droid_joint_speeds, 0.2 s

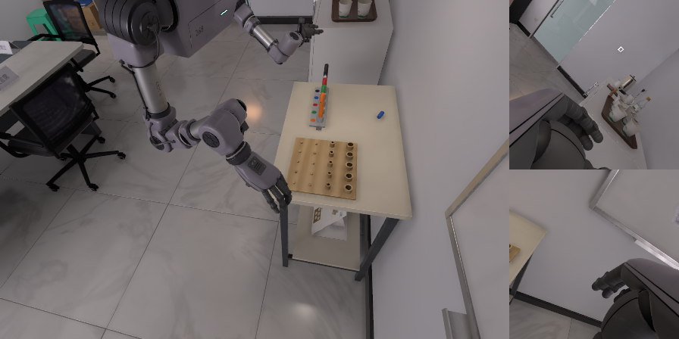R joints -11 4 136 2 -88 3, 379 -279 242, 0 0 -100, 100 0 0, 96, tips 15 -12 123, 26 105 124, 5 106 125, -16 106 122, -40 102 103. L joints -47 37 112 -45 -94 -151, 187 603 263, 63 75 -19, 77 -62 11, 29, tips 15 -25 125, 22 -69 126, 5 -69 126, -11 -40 66, -27 -38 59. Torso joints 553. Base. Camera 606 -638 849, -37 52 -77, 87 48 -10

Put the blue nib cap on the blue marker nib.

[-0.01, -0.04, 0.00, -0.02, 0.00, -0.03, 0.00, 0.000, 0.000, 0.000, 0.000, 0.000, 0.000, 0.000, 0.000, 0.000, 0.000, 0.000, 0.000, 0.000, 0.000, 0.000, 0.86, -0.48, 0.01, 0.21, -0.07, 0.38, 0.70, 0.000, 0.000, 0.000, 0.000, 0.000, 0.000, 0.000, 0.000, 0.000, 0.000, 0.000, 0.000, 0.000, 0.000, 0.000, 0.001, 0.000, 0.000, 0.00]
